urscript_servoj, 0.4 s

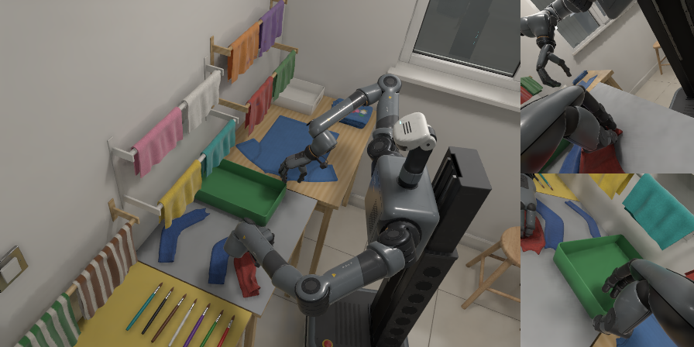R joints 56 117 -60 142 -107 46 -125, 401 -241 132, 0 0 -100, 100 5 0, 40, tips 17 19 123, 26 75 124, 6 75 124, -15 75 121. L joints 65 51 -72 91 135 -69 -88, 468 35 23, -17 -25 -95, 54 78 -30, 0, tips 17 -36 124, 24 -53 126, 6 -52 126, -13 -50 121. Torso joints 552. Base. Camera 465 1039 1346, 4 -73 -68, -99 -12 7
servoj([0.9784, 2.0464, -1.0415, 2.4836, -1.8701, 0.7988, -2.1878]) # right
rq_move(149) # right
set_thumb([0.017, 0.019, 0.123]) # right
set_index([0.026, 0.075, 0.124]) # right
set_middle([0.006, 0.075, 0.124]) # right
set_ring([-0.015, 0.075, 0.121]) # right
servoj([1.1328, 0.8864, -1.2556, 1.5968, 2.3633, -1.2012, -1.5329]) # left
rq_move(255) # left
set_thumb([0.017, -0.036, 0.124]) # left
set_index([0.024, -0.053, 0.126]) # left
set_middle([0.006, -0.052, 0.126]) # left
set_ring([-0.013, -0.050, 0.121]) # left
set_torso([0.552])
set_base([0.000, 0.000, 0.0000])

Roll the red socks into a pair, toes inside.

set_middle([0.006, 0.074, 0.124]) # right
servoj([1.1460, 0.8891, -1.2418, 1.5919, 2.3702, -1.2188, -1.5195]) # left
set_thumb([0.020, -0.060, 0.115]) # left
set_index([0.022, -0.036, 0.119]) # left
set_middle([0.006, -0.042, 0.122]) # left
set_ring([-0.013, -0.048, 0.121]) # left
set_base([0.000, 0.000, 0.0001])
